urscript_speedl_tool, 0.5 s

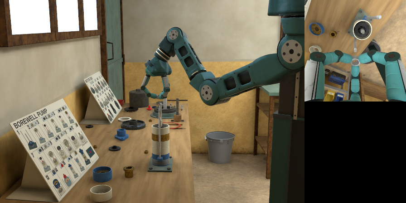R 22 277 1413, 1 100 -1, 100 -1 -4, 16, tips 0 -16 135, 15 8 135, -14 8 135. Base. Camera 565, 0 20 98, 100 2 0

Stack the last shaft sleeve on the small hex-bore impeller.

speedl(in_tool([0.088, 0.001, -0.012, 0.01, 0.00, 0.04]), a=5)
rq_move(252)
set_thumb([0.000, 0.000, 0.000])
set_index([0.000, 0.000, 0.000])
set_middle([0.000, 0.000, 0.000])
set_base([0.000, 0.000, 0.000])
